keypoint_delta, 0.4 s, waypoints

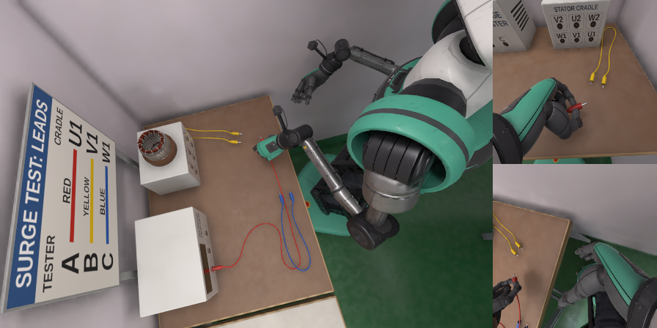R 148 808 569, -42 51 -76, -30 71 64, 96, tips 15 -12 123, 21 106 124, 4 106 125, -13 107 122, -28 104 102. L -5 844 405, -10 85 52, 86 -19 47, 1, tips 18 -34 106, 19 -55 109, 7 -45 63, -11 -43 56, -22 -42 51. Base. Camera 1751, -8 93 35, 100 9 0

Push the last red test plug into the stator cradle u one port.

R499500500 L437490508461485513481491508t502486492i504516489m500500500r500500500l500500500 B500500500
